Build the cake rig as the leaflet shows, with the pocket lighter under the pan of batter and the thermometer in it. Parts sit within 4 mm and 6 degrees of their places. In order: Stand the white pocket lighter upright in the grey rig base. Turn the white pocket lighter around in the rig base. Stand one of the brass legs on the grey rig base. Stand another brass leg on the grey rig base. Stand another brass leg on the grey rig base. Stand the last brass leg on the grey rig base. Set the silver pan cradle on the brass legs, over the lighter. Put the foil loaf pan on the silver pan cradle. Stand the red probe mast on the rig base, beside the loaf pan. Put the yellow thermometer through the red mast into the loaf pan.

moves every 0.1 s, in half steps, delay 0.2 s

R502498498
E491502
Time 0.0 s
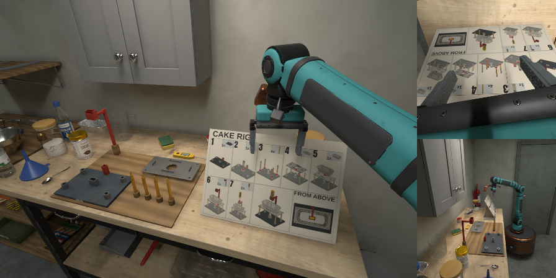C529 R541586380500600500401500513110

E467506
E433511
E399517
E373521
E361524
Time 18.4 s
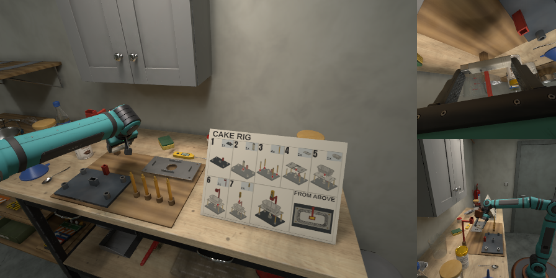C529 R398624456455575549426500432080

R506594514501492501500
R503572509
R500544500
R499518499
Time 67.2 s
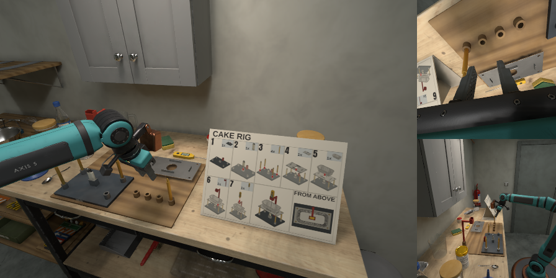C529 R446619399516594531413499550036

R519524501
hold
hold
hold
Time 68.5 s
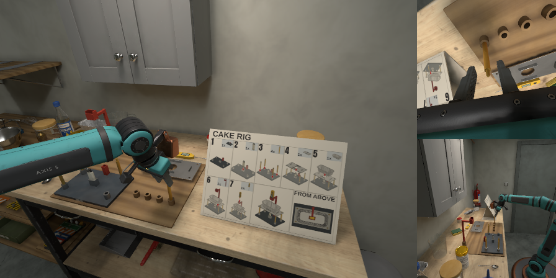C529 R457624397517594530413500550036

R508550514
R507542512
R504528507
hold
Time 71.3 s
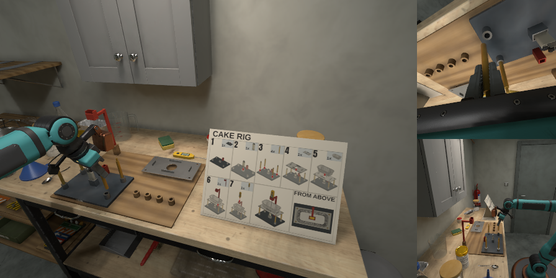C529 R398623408519594530414501551011

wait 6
R501498497
hold
hold
R502508499501500502500
R502516499
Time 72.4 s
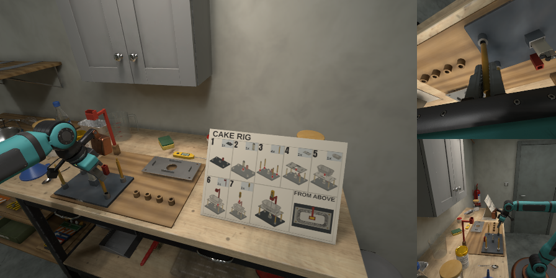C529 R397626409518594530414501551011

R502526499499500503500
R501528497
R501530497
R501528497
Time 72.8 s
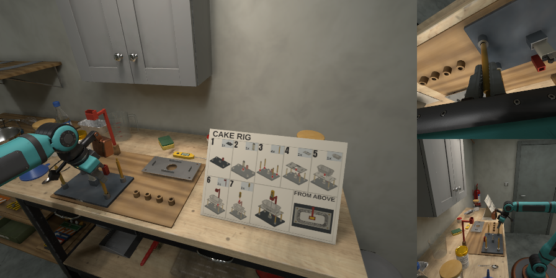C529 R397628409517594530414500551011

R499518498
hold
R499500498
hold
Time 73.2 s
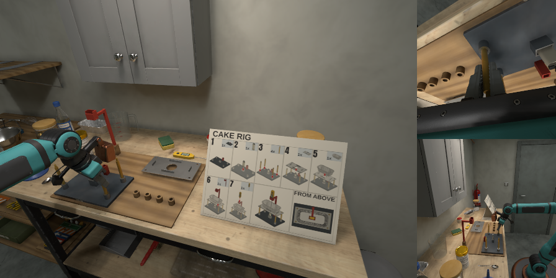C529 R397633409517594530414500551011

hold
R499500498500500500525
hold
hold
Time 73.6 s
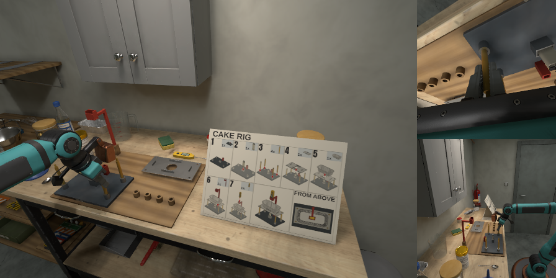C529 R397634409517594530414500551015

hold
R499484494
R495460487
R488430479500502500506
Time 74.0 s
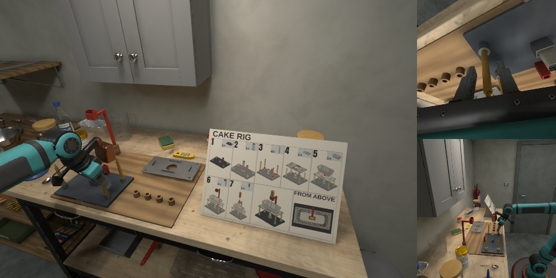C529 R397634409517594530414500551036

R484410472501506502500
R486412476499518505524
R491428485498530508500
R496446498496540509523
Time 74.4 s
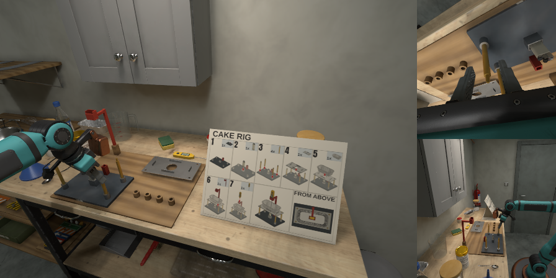C529 R395623405517594530415499552052

R501460504494546509500
R511472514495548509512
R525484524496548507500
R544500538496548507504
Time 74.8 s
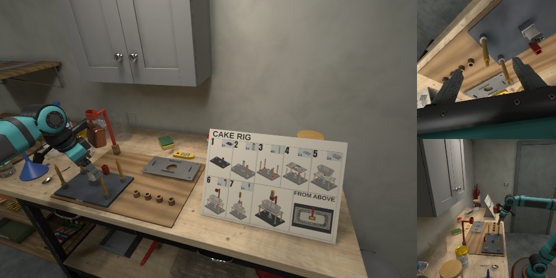C529 R394613405518596523429496571096

R561514554496548505500
R579528569495548504500
R589536578496548502500
R594542580496548500500
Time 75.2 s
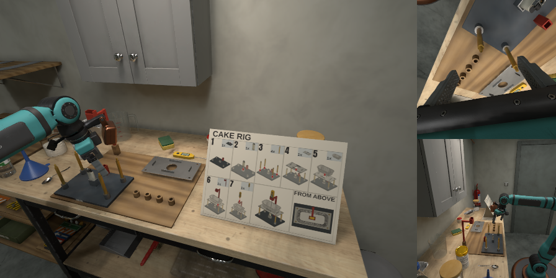C529 R402614412520597516452496588102

R595542580496548500500
R596542580496548499500
R597540582499548498500
R595540582499548496500
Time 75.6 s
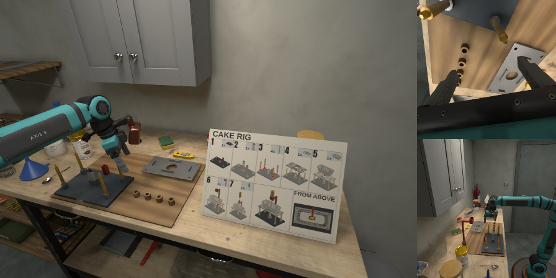C529 R418621426522597507479498598102

R594542582498548496500
R596542581498548494500
R596544580498548494500
R582546567499540494500
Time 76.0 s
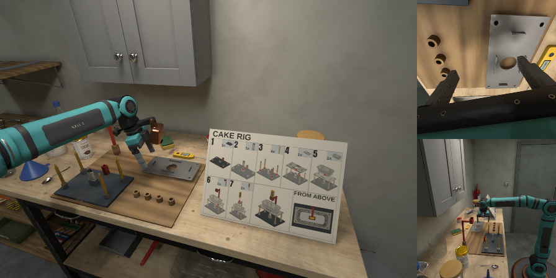C529 R434628440524597499508500600102

R561550543499528496500
R538542519499514496500
R516524506
R504508501
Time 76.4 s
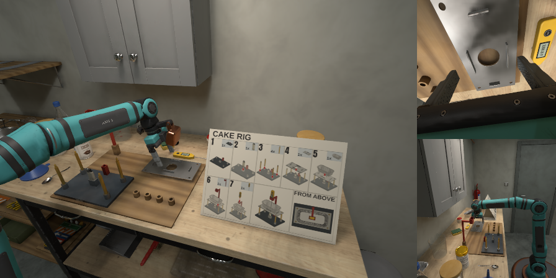C529 R448637451525596492530500596102

hold
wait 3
R495498497
hold
hold
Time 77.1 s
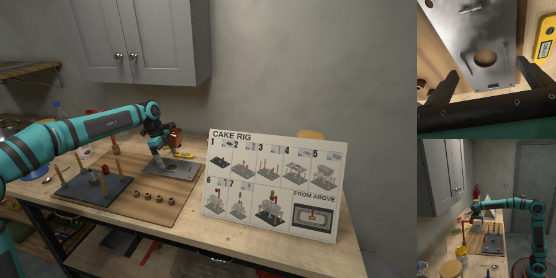C529 R450639451526596491531500595102

R497496499
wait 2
R501512497
R505526496502502499500
R509536495
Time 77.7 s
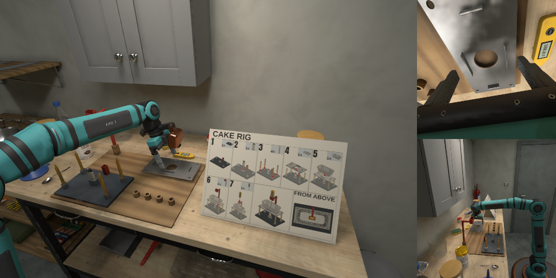C529 R449639451526596491531500595102

R508534493500502500488
R504522494500500500500
R503512497
hold
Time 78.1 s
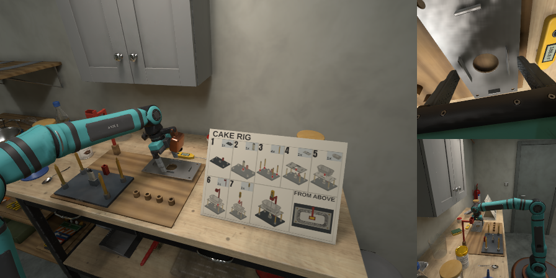C529 R451644451526596492531500595092

hold
R497498499500500500460
R497498497500500500460
R497498499500500500490
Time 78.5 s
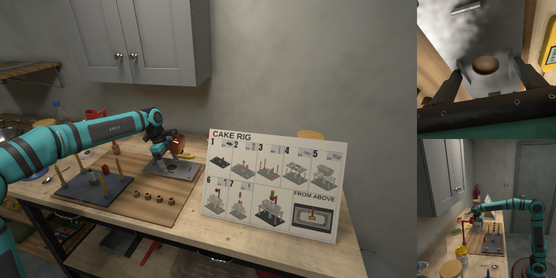C529 R451646450526596491531500595090

R497498499500500500490
R497494499500500500490
R497474499
R495450497
R481426494
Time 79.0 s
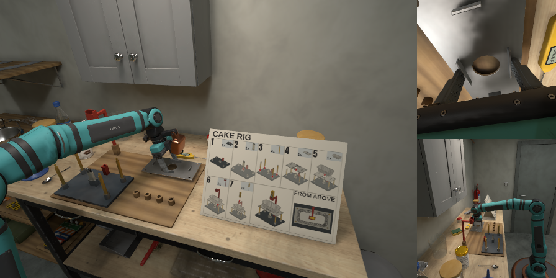C529 R451646450526596491531500595079

R459416490
R429414483
R406418478
R393422476
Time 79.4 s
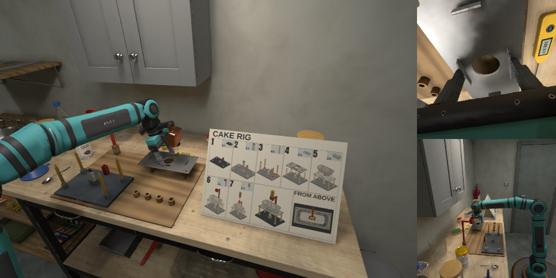C529 R447635450526596491531500595079

R386424474
R384426473
R383430471
R380438468
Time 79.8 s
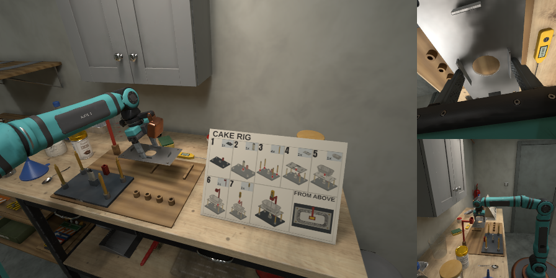C529 R430622446526596491531500595079

R378448462
R374458457
R375468453
R374476451
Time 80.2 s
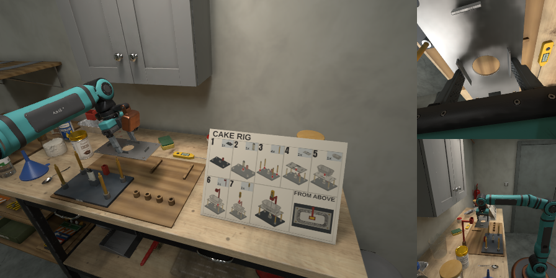C529 R410612441527596491531500595079

R376486448
R377494448
R384502450
R414518463
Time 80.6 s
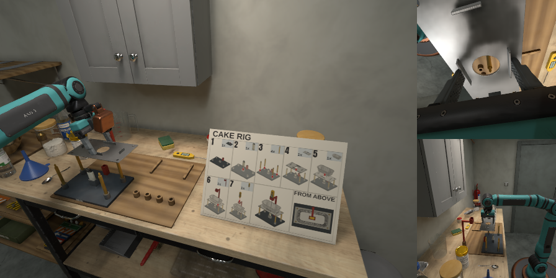C529 R389609433527596492531500595079

R448530477
R478530490
hold
R499502496
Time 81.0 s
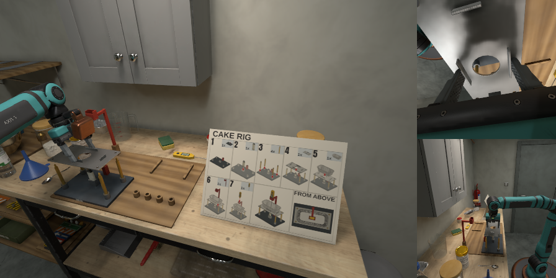C529 R375612427526596491531500595079

hold
hold
hold
hold
hold
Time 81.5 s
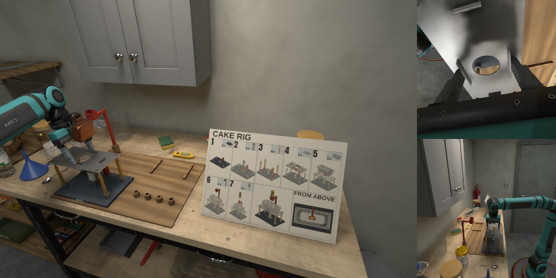C529 R375614427526596491531500595079

R501496497
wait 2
R501506497
R501514497502500499500
R501520497
R499520498
R499520498
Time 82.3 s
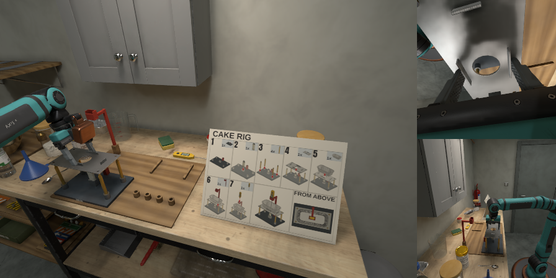C529 R375616427526596492531500595079

R499520498
hold
hold
hold
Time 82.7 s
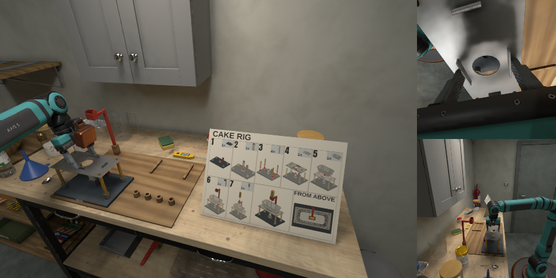C529 R375620427526596492531499595079

R499500498500500500519
hold
hold
hold
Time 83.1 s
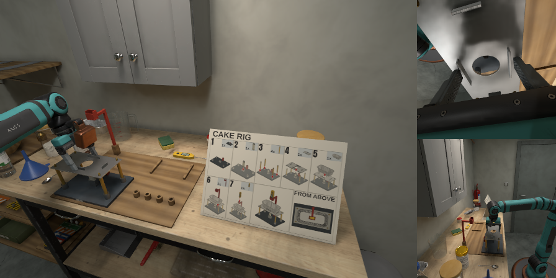C529 R375620426526596492531500595098

R499496498
R494472500
R494448502
R523432501503504503500
R562434496506506506503
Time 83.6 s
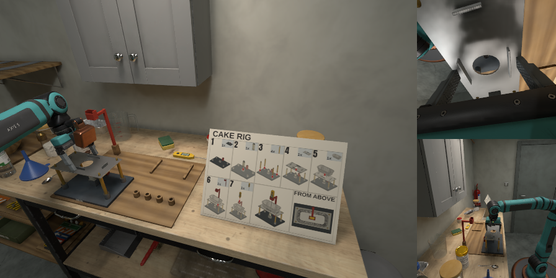C529 R375618427526596492531500595098

R601444492507510508500
R621454488508510510500
R631460486508512510500
R636462486509512512500
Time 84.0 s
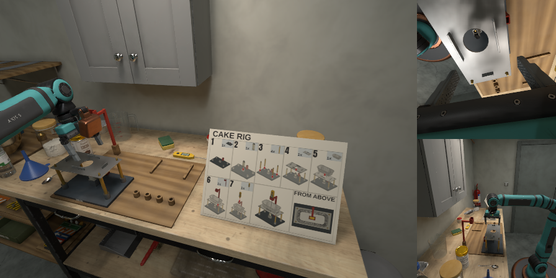C529 R385608426522597494535498594101

R637464486509512511500
R636464488507512512505
R636464485507512510500
R636464485507512510500
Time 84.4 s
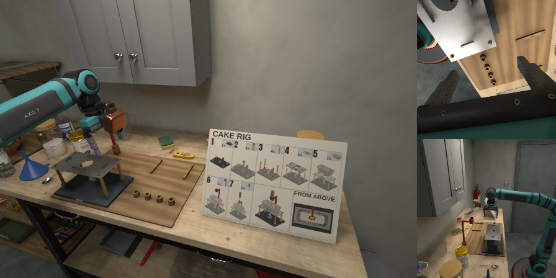C529 R408601424514599497541497591101

R636464487507512510500
R638466488505512511500
R639470493505512509500
R639476498502512508503
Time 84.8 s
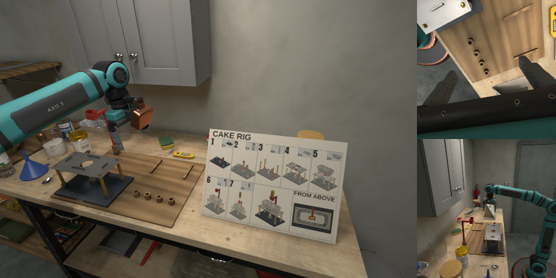C529 R431595422507600500548496588106

R639484507501512506500
R639492513499510503500
R638504524497508499500
R635512531495508496500
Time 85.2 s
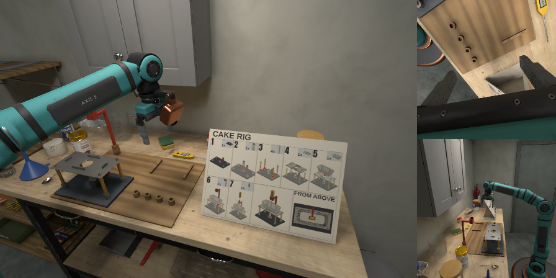C529 R455592423502600502554497584109

R632524542493508493500
R626532549492506488500
R621540557491504487500
R614546563488502484500
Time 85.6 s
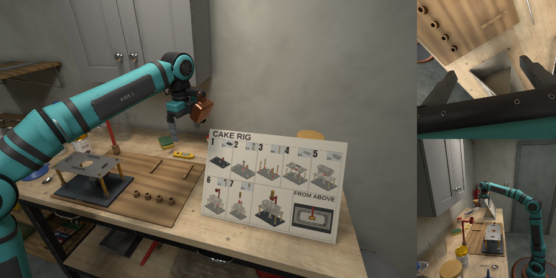C529 R478594428504600499558499581109

R609554569487502482500
R605558572486502481500
R602560574486500481500
R602560574486500481500
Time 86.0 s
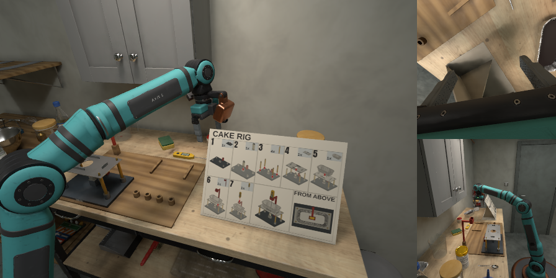C529 R498603440512599492559500581109

R602560574486500481500
R603560573487502480500
R602560574487502480500
R601560572487500480500
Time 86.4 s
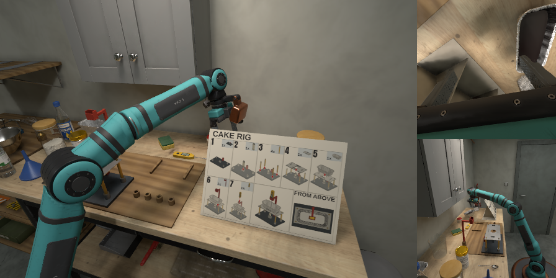C529 R516614452523596483559500580109

R600560573486500481500
R598560567487500482500
R579560546489500486500
R558554521
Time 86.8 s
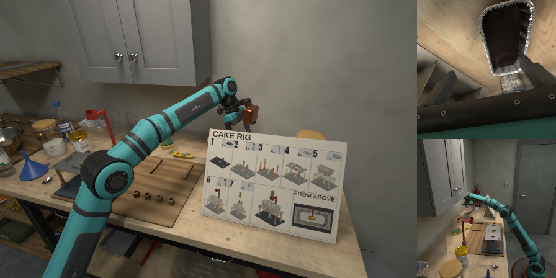C529 R534624465533591475560500580109

R528534501498500494500
R512514496
hold
hold
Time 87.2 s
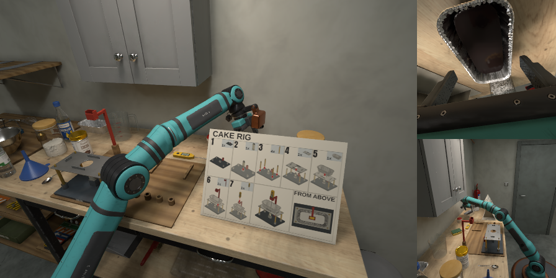C529 R543633470537588472560500580109

hold
hold
R496496498
R494494499
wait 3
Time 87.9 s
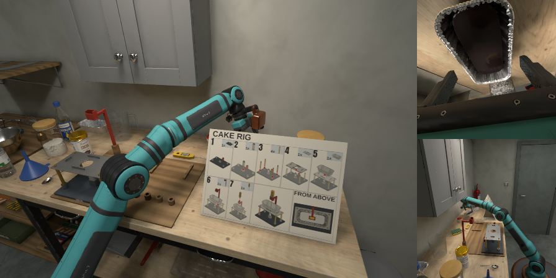C529 R544633470538588472560500580109

hold
R502512493
R508526491
R515540486
R516544485
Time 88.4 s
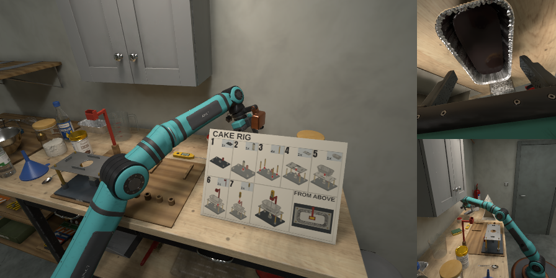C529 R544634470538588472560500580109

R516542485
R512536486
R508524491500500500500
R502510493
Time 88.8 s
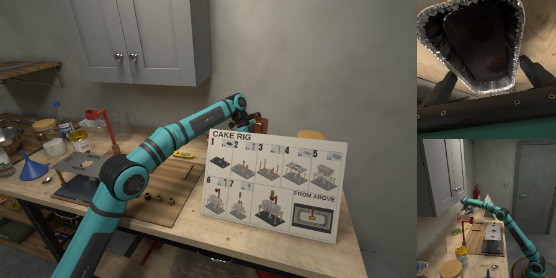C529 R547642467538588472560500580109

hold
R498496497500500500497
R499496498500500500496
R499496498500500500497
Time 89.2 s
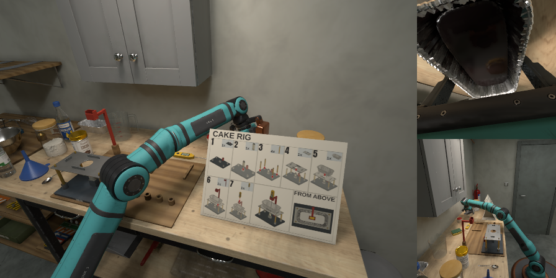C529 R548645467538588472560500580108

hold
R498496497500500500497
hold
R497496500500500500497
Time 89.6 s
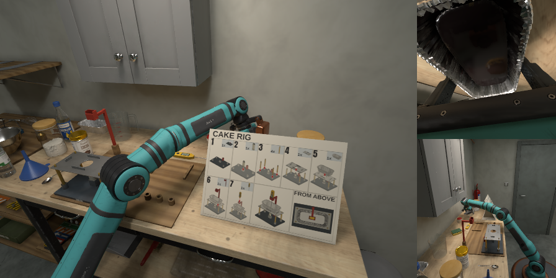C529 R548645467538588472560500580100

R497496500
R497496500500500500497
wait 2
R498484497500500500508
R495472496
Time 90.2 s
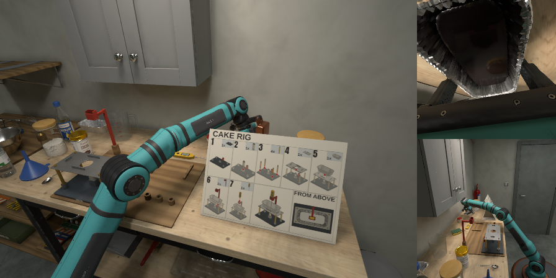C529 R548645467537588472560500580098

R486456491502498499500
R469450486502494499500
R444456475502488499500
R418472463500482500500
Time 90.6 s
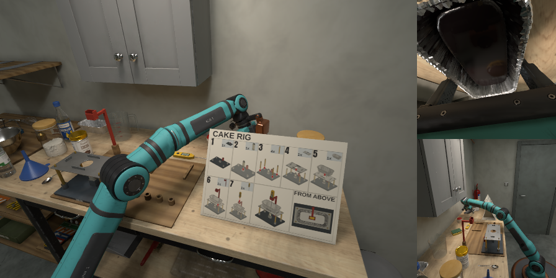C529 R547641466538588472559500580098

R402484454500478500500
R396490452500478500500
R395490452500478500500
R395488454500478500500
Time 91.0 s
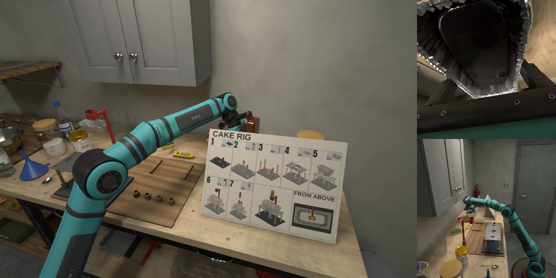C529 R534637460541588476551500586098

R393482457500480500500
R393476459500482500500
R393470462500486500500
R394464464500488500500
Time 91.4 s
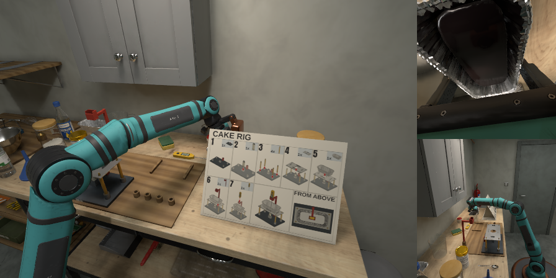C529 R516636453544588481539500592098

R393458469501490502500
R393452471501492502500
R398446475
R398442480500498500500
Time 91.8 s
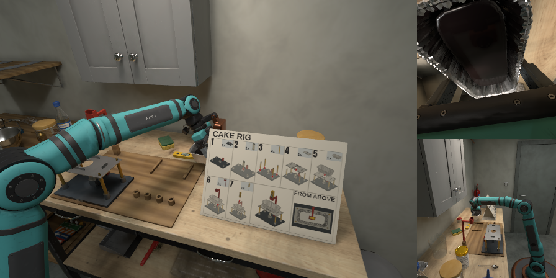C529 R499630447545588485533500595098

R401438482
R399436483
R401436482
R399440483
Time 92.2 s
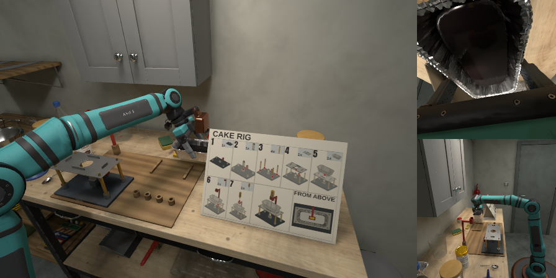C529 R482621444545588485531500595098

R398442483
R395448482
R393450481
R393456481
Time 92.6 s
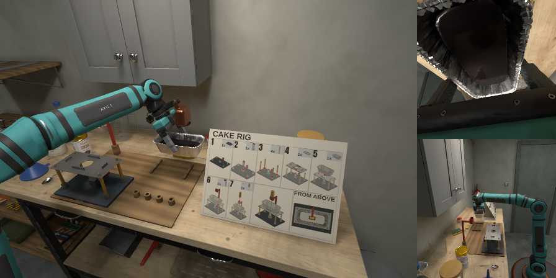C529 R465612441545588485531500595098

R391462481
R388468480
R388472480
R387476478
